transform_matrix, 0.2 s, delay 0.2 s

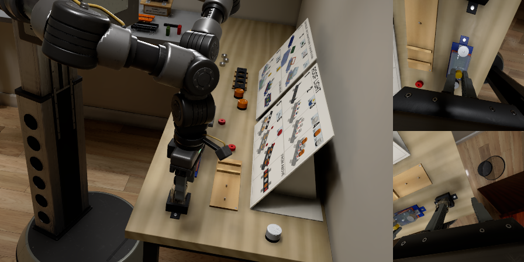R 575 -308 126, 0 0 -100, 15 -99 0, 59. L 478 -75 79, 0 0 -100, -95 -31 0, 15. Base. Camera 886 -1008 773, -33 77 -54, 89 44 9
right matrix: 0.988 0.154 0.003 0.575 0.154 -0.988 0.002 -0.308 0.003 -0.002 -1.000 0.126; gripper: 0.059
left matrix: 0.314 -0.950 -0.002 0.478 -0.950 -0.314 -0.001 -0.075 0.001 0.002 -1.000 0.079; gripper: 0.015
base: 0.000 0.000 0.000

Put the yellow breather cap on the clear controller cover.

right matrix: 0.988 0.154 0.002 0.575 0.154 -0.988 0.001 -0.307 0.002 0.000 -1.000 0.126
left matrix: 0.314 -0.950 -0.001 0.478 -0.950 -0.314 -0.001 -0.076 0.001 0.002 -1.000 0.068; gripper: 0.009
